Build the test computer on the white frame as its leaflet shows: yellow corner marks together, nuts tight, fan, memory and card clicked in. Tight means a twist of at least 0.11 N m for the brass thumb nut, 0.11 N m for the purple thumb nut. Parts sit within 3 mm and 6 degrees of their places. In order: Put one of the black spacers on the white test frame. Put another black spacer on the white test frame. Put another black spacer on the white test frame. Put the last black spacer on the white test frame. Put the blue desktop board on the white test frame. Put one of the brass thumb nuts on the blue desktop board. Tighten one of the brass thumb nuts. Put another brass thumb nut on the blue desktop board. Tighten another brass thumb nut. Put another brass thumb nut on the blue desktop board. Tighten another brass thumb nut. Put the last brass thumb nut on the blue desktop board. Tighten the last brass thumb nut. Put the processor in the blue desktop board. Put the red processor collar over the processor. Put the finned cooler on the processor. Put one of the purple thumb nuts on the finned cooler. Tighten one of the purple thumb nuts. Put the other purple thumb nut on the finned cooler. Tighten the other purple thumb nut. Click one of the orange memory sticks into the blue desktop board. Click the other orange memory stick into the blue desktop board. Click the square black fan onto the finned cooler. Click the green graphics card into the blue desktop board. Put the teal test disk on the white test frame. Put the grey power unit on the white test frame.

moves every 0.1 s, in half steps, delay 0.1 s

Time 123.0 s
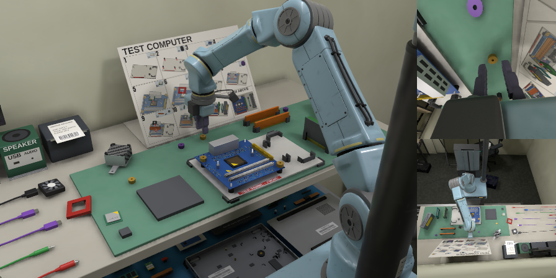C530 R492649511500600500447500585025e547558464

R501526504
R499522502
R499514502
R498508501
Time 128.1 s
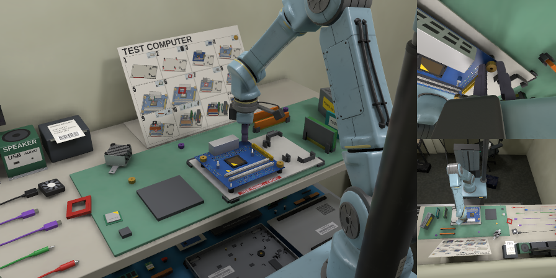C530 R520647497500600500535500593017e556541447

R495500505500606500500
R494500507500608500500
R496500507500610500500
R498500508500610500500
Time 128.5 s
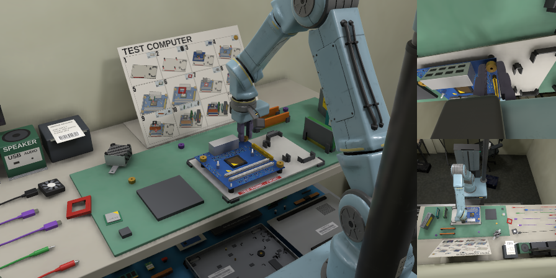C530 R519647499500600500593500537017e549541444

R500500508500606500500
R500500508500608500500
R502500507500608500500
R504500507500608500500
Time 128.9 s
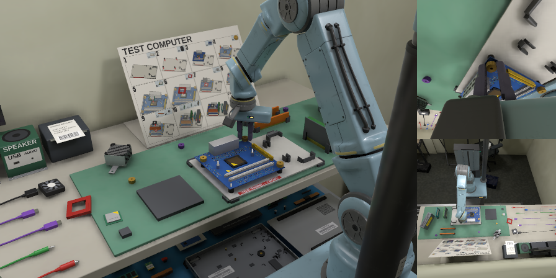C530 R519647500500600501590500456017e542542442

R505500505500608500500
R505500503500608500500
R507500504500606500500
R508500502500608500500
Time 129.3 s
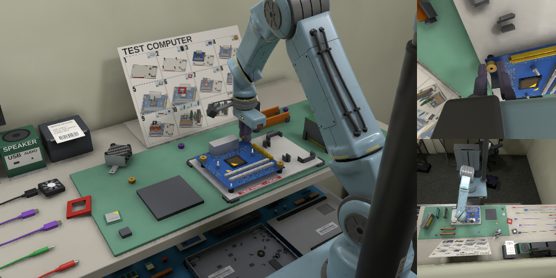C530 R521647501501600501528500404017e535544439

R506500500500602500500
R504500499500572500500
R502500501500538500500
R500500500500524500500
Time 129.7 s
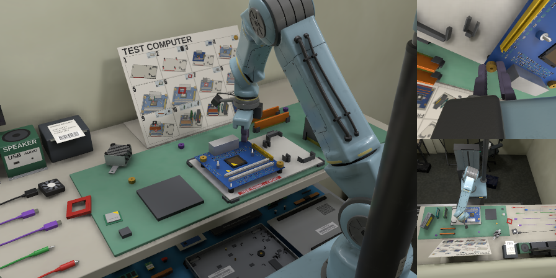C530 R522647501501600501465501406017e530545437

R500500500500520500500
R500500500500520500500
R500500500500520500500
R500500500500512500500
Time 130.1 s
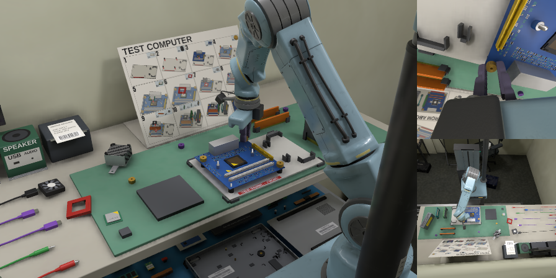C530 R522647501501600501450501413017e528546436

hold
hold
R499500502500500500510
R501500504500494500506
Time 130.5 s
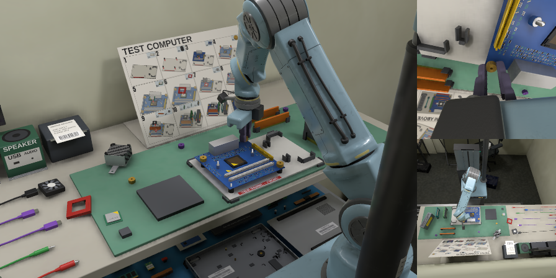C530 R522647501501600500447501415017e528546436

R498500506500470500500
R496500507500444500500
R494500509499418502500
R491500504499398502500
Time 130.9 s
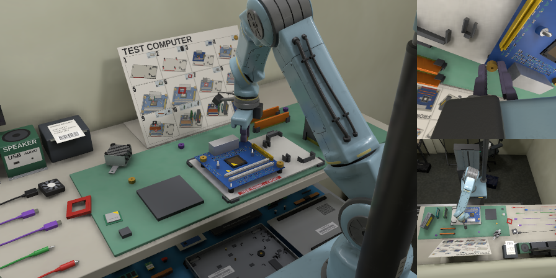C530 R521647502501600500483500402023e531545439

R490500497500390500500
R491500496500390500500e538492514
R491500496500390500500e540492514
R493500494500392500500
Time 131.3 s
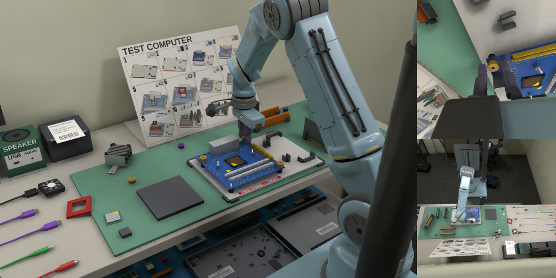C530 R520647502500600500553500415023e537544441

R492500492500392500500
R496500491500392500500
R499500489500392500500
R499500489500392500500
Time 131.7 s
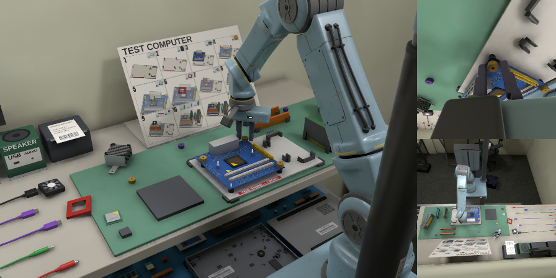C530 R518647500500600500600500493023e546542444

R501500490500392500500
R504500491500392500500
R506500491500392500500
R508500492500390500500
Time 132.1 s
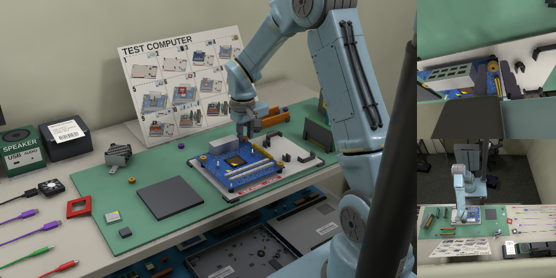C530 R519647497500600500572500569023e553541446

R508500494500392500500
R509500496500392500500
R511500499500394500500
R512500501500394500500
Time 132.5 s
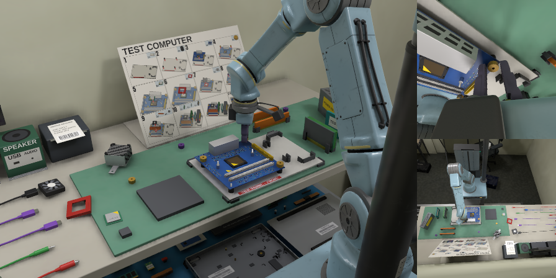C530 R521647496500600500498500600023e560541448

R510500503500392500500
R509500504498392499500
R509500506498392499500e541514525
R508500510499392502500
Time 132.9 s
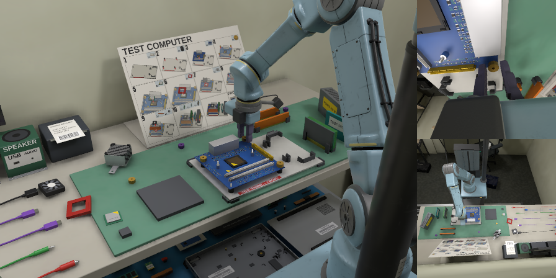C530 R523647497500600500424500565023e568544453

R506500510499394502500
R502500509500396500500
R500502508500410500500
R496500507500432500488
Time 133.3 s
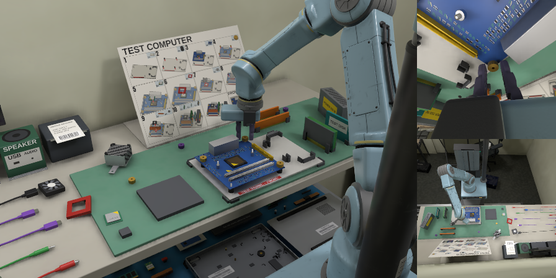C530 R524647499499600500400499495023e575547457

R497500503500462500500
R498500499500492500500
R501500498500526500500
R501500496498556499500
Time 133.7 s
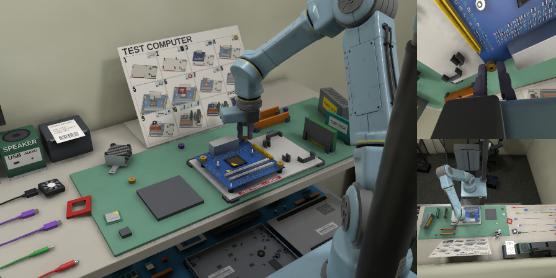C530 R523647500499600500402499481017e575548458

R500500494500584500500
R500500494500602500492
R498500493500606500500
R496500493500608500500
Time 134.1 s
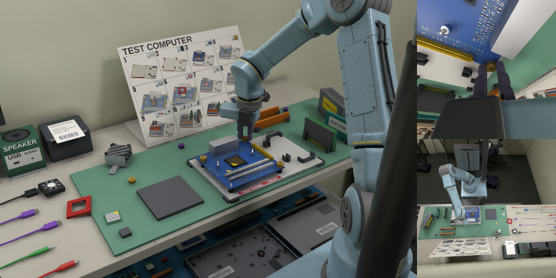C530 R523647498499600500411499546016e571545455

R495500495501608498500
R493500494501608498500
R493500496501608498500
R492500498500608500500
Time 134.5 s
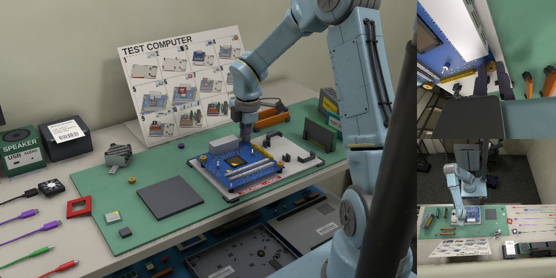C530 R521647497499600500483500599016e562542450

R492500500500610500500
R491500502500608500500
R493500504500608500500
R493500504500610500500
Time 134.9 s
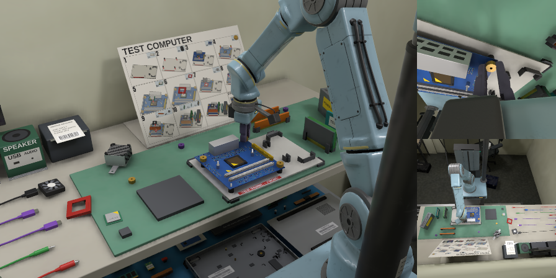C530 R520647498499600500562500578016e554541446

R494500507500608500500
R494500507498608499500
R496500507498608499500
R498500508500606500500
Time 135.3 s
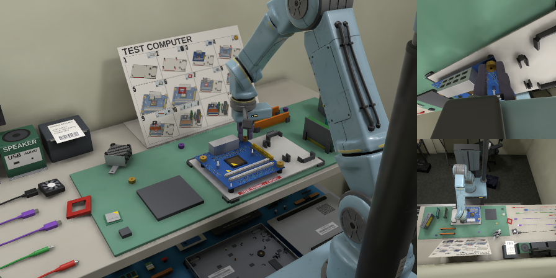C530 R519647499500600500600500506016e547542444

R500500508500608500500
R502500509500608500500
R502500507500606500500
R504500507500608500500
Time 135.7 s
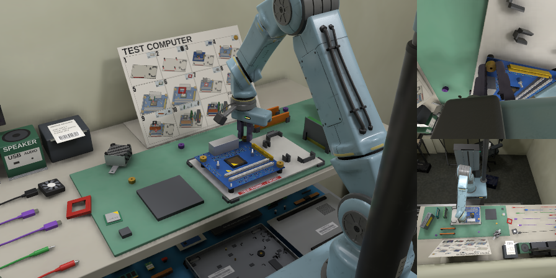C530 R520647501500600500571500430016e540543441

R505500505500606500500
R507500504500608500500
R507500504500608500500
R508500502500604500500
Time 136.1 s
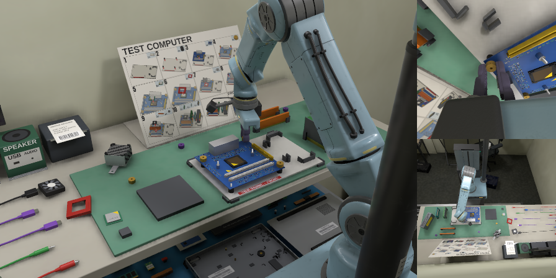C530 R521647501500600500497500400016e533544439

R506500500500590500500
R504500499500568500500
R502500501500538500500
hold
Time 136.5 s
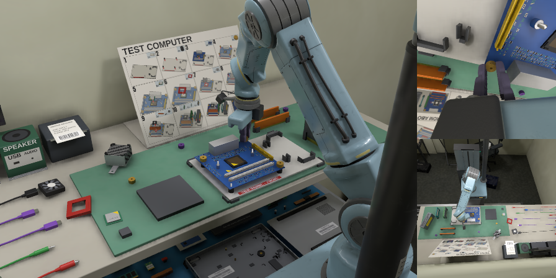C530 R522647501500600501447501415016e528546436

hold
R501500502500498500510
R501500504500494500507
R499500504500472500500e516496508
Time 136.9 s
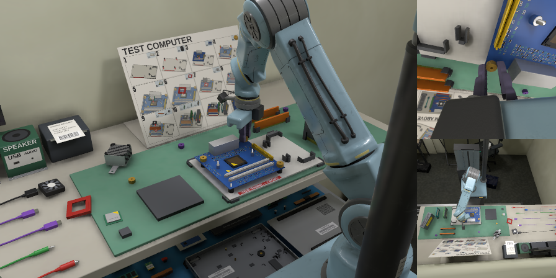C530 R522647502500600501448501415024e528546437

R497500503500444500500
R495500503500418500500
R491502502500398500500
R489500501500392500500
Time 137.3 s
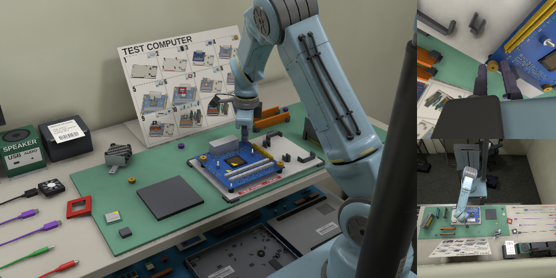C530 R521647502500600500504500400023e534544440

R490498497500390500500
R491500494500390500500
R492502492500394500500
R492500492500392500500
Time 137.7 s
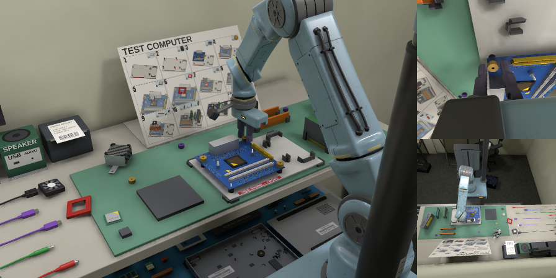C530 R519647501500600500577500436023e541543442

R496498491500392500500
R498500491500394500500
R499500489500392500500
R501500490500394500500
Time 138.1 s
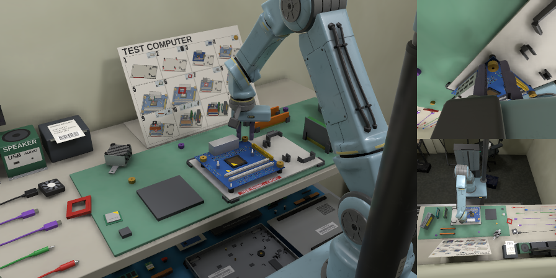C530 R518647499500600500599500513023e547542444

R504500491500390500500
R506502491500392500500
R508500492500392500500e540498514
R510500494500390500500
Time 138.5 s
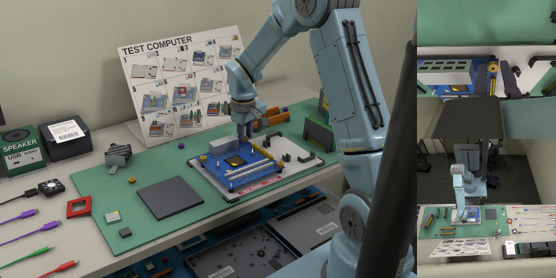C530 R519647497500600500557500582023e555541447

R511500497500392500500
R509500498500392500500
R510500501500392500500
R512500503499394502500
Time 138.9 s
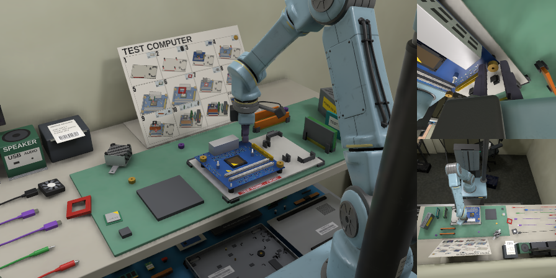C530 R521647497500600500477500597023e562542450

R509500504499392502500
R509500506500392500500
R506500508500392500500
R506500510500394500500
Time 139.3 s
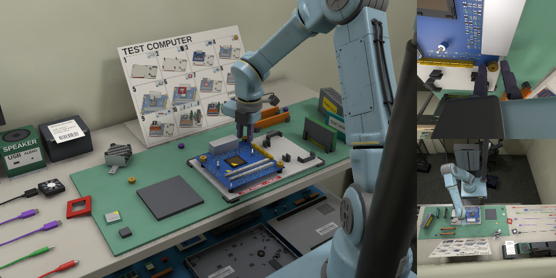C530 R523647498499600500418500557023e568543453

R503500511500396500500
R500500508500410500500
R497500505500432500488
R495502503498462499500
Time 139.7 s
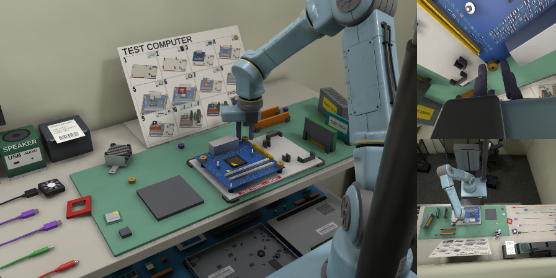C530 R524647500499600500401499488023e574547457

R498502501498494499500
R501500498500528500500
R501500496500556500500
R502500494500584500493
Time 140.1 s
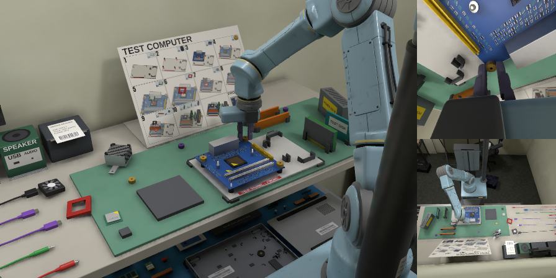C530 R523647499499600500400499492016e575547458

R500500494500600500500
R498500493501606498500
R498500493501608498500
R495500495501610498500
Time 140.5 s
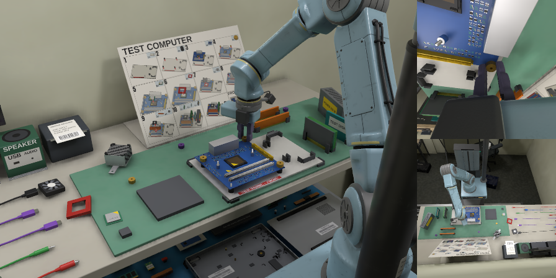C530 R522647498499600500422500563016e569544454

R495500497501608498500
R493500496500608500500
R492500498500606500500
R492500500501608498500
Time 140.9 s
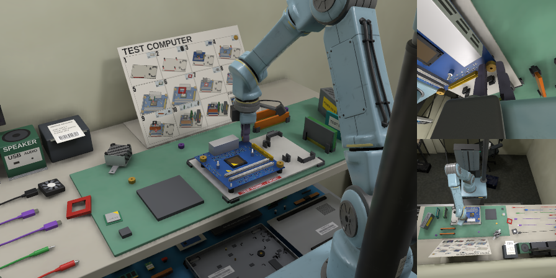C530 R521647497499600500505500600016e560542449

R493500502501608498500
R493500502500608500500e473500491
R493500504500608500500
R494500507500610500500
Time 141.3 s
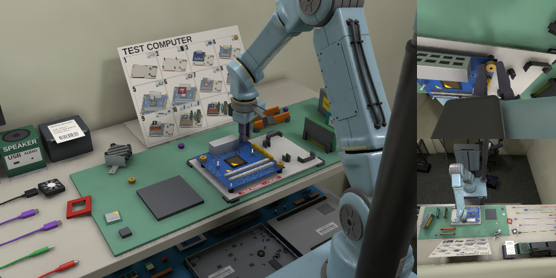C530 R519647498500600500577500563016e553541446

R496500507500608500500
R496500507500606500500
R498500508500606500500
R500500508500608500500
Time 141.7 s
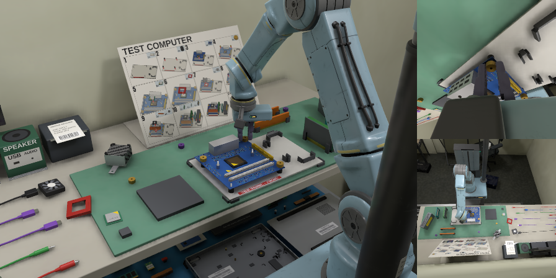C530 R519647500500600501599500485016e546542444

R502500509500606500500
R502500507500608500500
R504500507500608500500
R505500505500608500500
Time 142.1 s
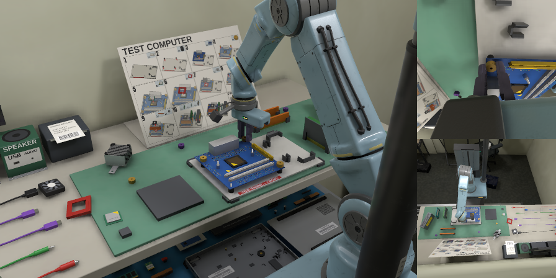C530 R520647501501600501565500424016e541543442

R507500504500610500500
R508500502500610500500
R508500502500606500500
R506500500500588500500
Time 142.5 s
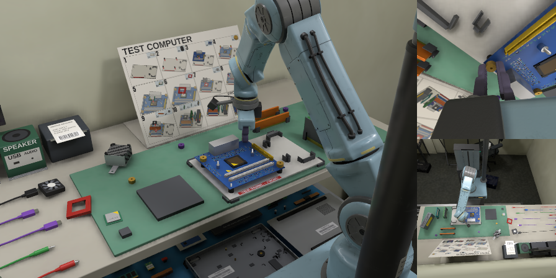C530 R522647501501600500477500403016e532545438

R504500499502568501500
R502500501502538501500
R500500500500512500500
R499500502
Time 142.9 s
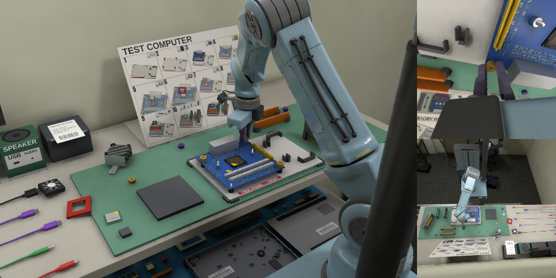C530 R522647501501600501447501415016e529545437

hold
R499500502500498500510
R501500502500498500507
R501500504500494500500
R499502504500472500500
